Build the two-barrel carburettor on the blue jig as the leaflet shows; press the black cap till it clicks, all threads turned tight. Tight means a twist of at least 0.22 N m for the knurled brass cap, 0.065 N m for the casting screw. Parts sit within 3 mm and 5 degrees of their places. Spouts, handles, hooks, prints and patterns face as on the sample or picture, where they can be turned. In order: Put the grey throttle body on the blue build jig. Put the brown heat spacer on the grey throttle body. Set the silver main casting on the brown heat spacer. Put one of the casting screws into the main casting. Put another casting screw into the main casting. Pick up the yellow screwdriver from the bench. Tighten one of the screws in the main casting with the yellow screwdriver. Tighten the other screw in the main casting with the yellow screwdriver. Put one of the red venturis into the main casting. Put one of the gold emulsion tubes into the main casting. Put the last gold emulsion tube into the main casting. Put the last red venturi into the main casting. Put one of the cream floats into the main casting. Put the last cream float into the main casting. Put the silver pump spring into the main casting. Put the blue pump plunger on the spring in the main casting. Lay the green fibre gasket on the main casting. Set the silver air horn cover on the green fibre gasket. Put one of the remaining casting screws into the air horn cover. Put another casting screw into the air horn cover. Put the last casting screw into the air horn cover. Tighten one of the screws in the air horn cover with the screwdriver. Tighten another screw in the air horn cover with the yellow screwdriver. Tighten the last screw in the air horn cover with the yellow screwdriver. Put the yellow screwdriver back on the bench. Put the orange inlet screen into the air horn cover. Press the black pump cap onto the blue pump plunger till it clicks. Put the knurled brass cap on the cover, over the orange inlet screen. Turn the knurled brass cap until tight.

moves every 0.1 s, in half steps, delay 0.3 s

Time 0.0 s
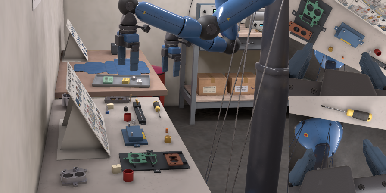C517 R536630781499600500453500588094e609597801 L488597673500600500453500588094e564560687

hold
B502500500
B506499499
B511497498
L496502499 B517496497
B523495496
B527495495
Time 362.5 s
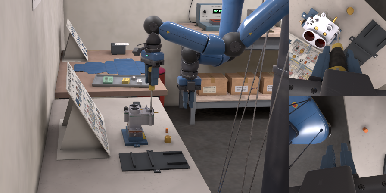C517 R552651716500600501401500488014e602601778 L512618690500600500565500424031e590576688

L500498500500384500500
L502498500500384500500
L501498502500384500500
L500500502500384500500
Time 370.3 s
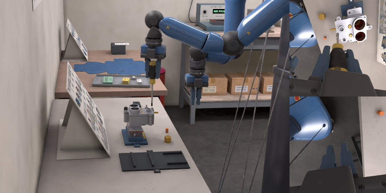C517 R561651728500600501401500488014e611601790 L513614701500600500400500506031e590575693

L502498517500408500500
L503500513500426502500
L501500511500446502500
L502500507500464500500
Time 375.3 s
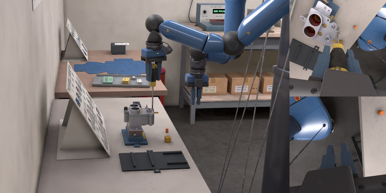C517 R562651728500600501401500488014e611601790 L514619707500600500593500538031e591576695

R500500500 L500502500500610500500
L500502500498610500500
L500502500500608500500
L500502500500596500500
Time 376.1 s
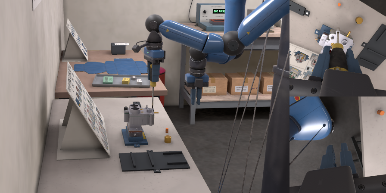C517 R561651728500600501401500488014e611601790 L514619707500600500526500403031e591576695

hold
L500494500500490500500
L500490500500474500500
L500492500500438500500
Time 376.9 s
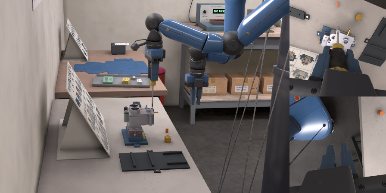C517 R561651728500600501401500488014e611601790 L513618707500600500546500411031e591576695

L500500500500384500500
L500500500500384500500
L500498500500384500500
L500498500500384500500
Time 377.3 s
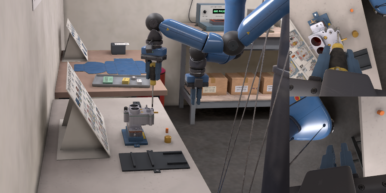C517 R561651728500600501401500488014e611601790 L514618707500600500598500478031e591576695

L502498500500384500500
L502500500500382500500
L500500500500382500500
L500500500500384500500
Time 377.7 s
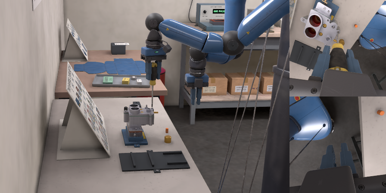C517 R561651728500600501401500488014e611601790 L513617707500600500579500562031e591576695

L500498500502384500500
L502498500502384500500
L502500500500384500500
L500500500500384500500
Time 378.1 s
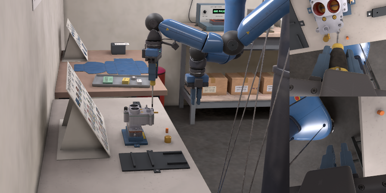C517 R561651728500600501401500488014e611601790 L514618707500600500502500600031e591576695

L500498500500384500500
L500498500500384500500
L500498500500386500500
L500500500500404500500
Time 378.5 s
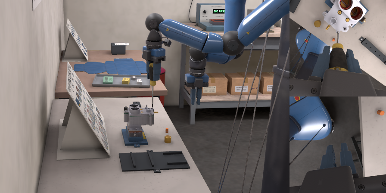C517 R561651728500600501401500488014e611601790 L514618707500600500424500565031e591576695

L502500500500428500500
L502502500500460500500
L500506500
L500508500
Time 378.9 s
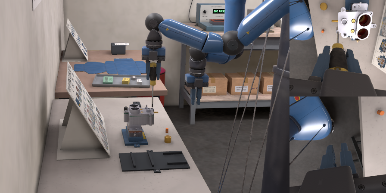C517 R561651728500600501401500488014e611601790 L514618707500600500400500500031e591576695

hold
L502502500500500500500
hold
hold
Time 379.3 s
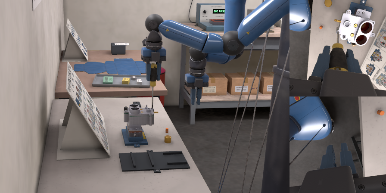C517 R561651728500600501401500488014e611601790 L514619707500600500402500482031e591576695

hold
L500502500500550500500
L500500500500600500500
L500500500500616500500
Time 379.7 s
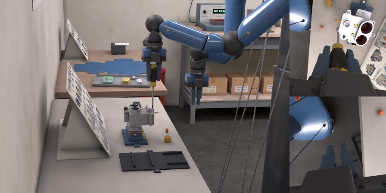C517 R561651728500600501401500488014e611601790 L514619707500600500402500482031e591576695

L500500500500618500500
L500502498500618500500
L500502498500618500500
L500502500500618500500
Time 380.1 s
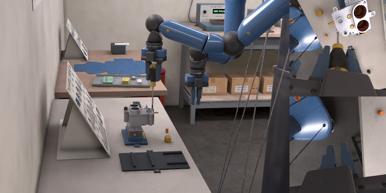C517 R561651728500600501401500488014e611601790 L514619707500600500419500559031e591576695

L500500500500618500500
L500500500500618500500
L500502500500618500500
L500502500498616500500
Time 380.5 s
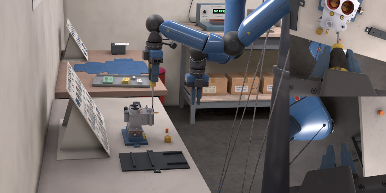C517 R562651728500600501401500488014e611601790 L514619707500600500496500600031e591576695

L500500500500616500500
L498500500500618500500
L500500500500618500500
L500502500500618500500
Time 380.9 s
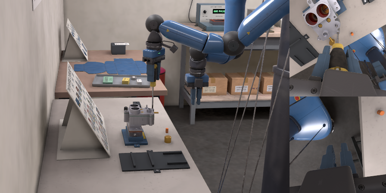C517 R562651728500600501401500488014e611601790 L514619707500600500575500566031e591576695

L500502500500618500500
L500500500500618500500
L500500500500618500500
L500502500500618500500
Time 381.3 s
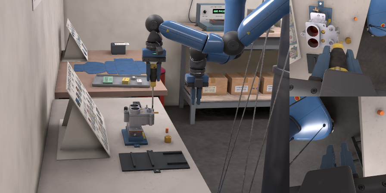C517 R561651728500600501401500488014e611601790 L514619707500600500598500483031e591576695

L500502500500614500500
L500500500500600500500
L500500500500580500500
L500502500500546500500
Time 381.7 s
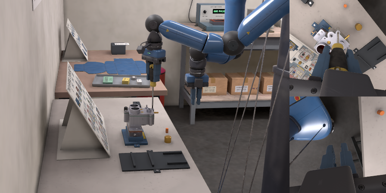C517 R561651728500600501401500488014e611601790 L514619707500600500558500418031e591576695

hold
hold
L500500500
L500500500500498500500
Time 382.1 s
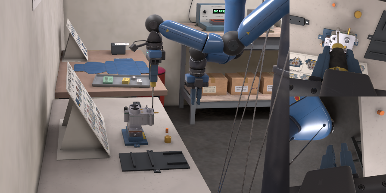C517 R561651728500600501401500488014e611601790 L514619707500600500513500401031e591576695

L500494500500490500500
L502490500500474500500
L502492500500438500500
L500496500500402500500
L500498500500388500500
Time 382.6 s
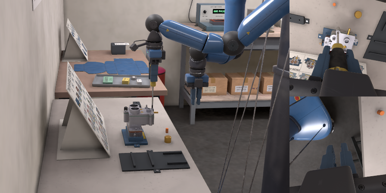C517 R561651728500600501401500488014e611601790 L514618707500600500519500402031e591576695

L500498500500386500500
L500500500500384500500
L500500500500384500500
L500500498500384500500
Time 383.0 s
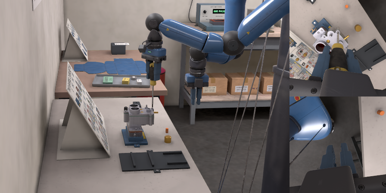C517 R561651728500600501401500488014e611601790 L514618707500600500579500439031e591576695

L502498499500384500500
L502498500500382500500
L500500500500382500500
L500500500500384500500
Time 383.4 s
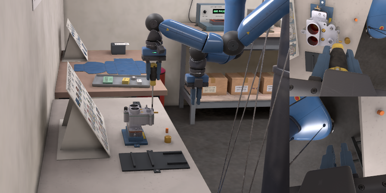C517 R561651728500600501401500488014e611601790 L514618707500600500595500533031e591576695

L500498500500384500500
L502498500500384500500
L502498500500384500500
L502500500500384500500
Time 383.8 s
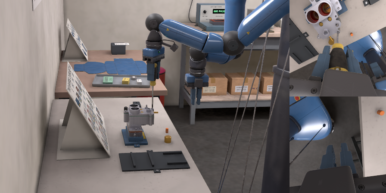C517 R561651728500600501401500488014e611601790 L514618707500600500534500594031e591576695

L500500500500384500500
L500500500500384500500
L500498500500384500500
L500498500500384502500
